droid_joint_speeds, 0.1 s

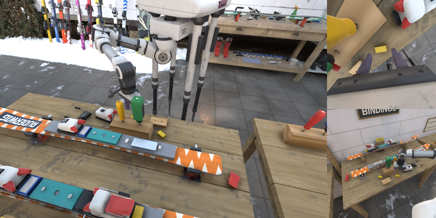R joints 52 108 -88 124 -74 82 79, 624 82 73, 0 0 -100, -13 -99 0, 56. Torso joints 604. Base. Camera 1003 531 604, -61 -41 -67, -58 82 3

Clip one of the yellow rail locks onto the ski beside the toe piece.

[-0.04, -0.01, -0.09, 0.07, -0.10, -0.07, 0.17, 0.50, 0.000, 0.000, 0.000, 0.00]
